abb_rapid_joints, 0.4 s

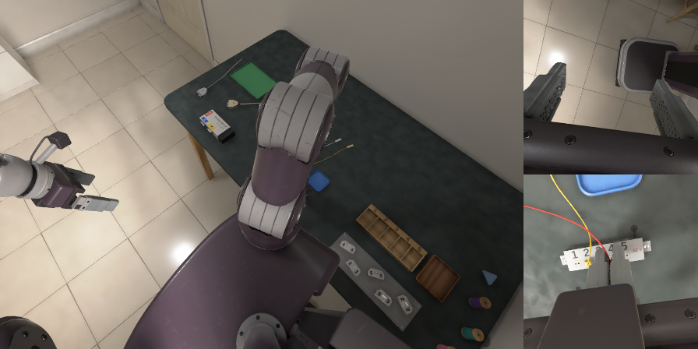R joints 77 28 67 107 10 -36 16, 86 -398 44, -5 -24 -97, -98 20 0, 7. L joints -17 33 -7 111 30 46 83, 422 -7 313, -9 -35 -93, -100 6 7, 94. Torso joints 790. Camera -21 -52 865, 27 -36 -90, -80 -60 0
T_ROB_R: MoveAbsJ [76.6,28.0,67.3,107.4,10.2,-36.2,15.9], vmax, fine, tool0;
T_ROB_R: g_MoveTo 6.7;
T_ROB_L: MoveAbsJ [-17.0,32.9,-6.9,110.5,29.7,46.5,83.0], vmax, fine, tool0;
T_ROB_L: g_MoveTo 94.0;
Set_torso [789.6];

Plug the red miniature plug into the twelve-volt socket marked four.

T_ROB_R: MoveAbsJ [78.8,28.9,64.8,106.5,8.3,-30.3,14.8], vmax, fine, tool0;
T_ROB_R: g_MoveTo 0.0;
T_ROB_L: MoveAbsJ [-17.0,32.8,-6.9,110.6,29.7,46.4,82.9], vmax, fine, tool0;
